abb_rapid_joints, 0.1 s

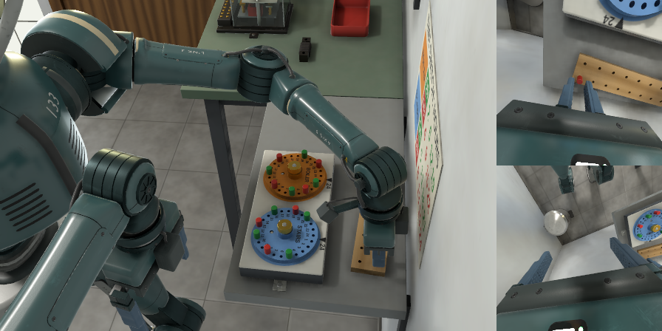R joints 102 34 -79 119 -73 100 -92, 344 -92 247, 0 0 -100, 0 100 0, 110. L joints 74 27 -77 66 -108 87 -131, 587 184 48, 6 1 -100, -19 98 0, 20. Torso joints 413. Base. Camera 653 -405 885, -31 62 -72, 93 36 -9
T_ROB_R: MoveAbsJ [101.7,33.8,-79.2,118.9,-72.9,100.2,-92.4], vmax, fine, tool0;
T_ROB_R: g_MoveTo 110.0;
T_ROB_L: MoveAbsJ [74.3,26.7,-77.4,66.0,-107.6,87.0,-130.8], vmax, fine, tool0;
T_ROB_L: g_MoveTo 19.9;
Set_torso [413.3];
Set_base [0.0,0.0,0.0];

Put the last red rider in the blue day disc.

T_ROB_L: MoveAbsJ [73.4,26.5,-77.7,65.3,-108.0,85.7,-131.2], vmax, fine, tool0;
Set_base [-0.1,0.0,0.0];
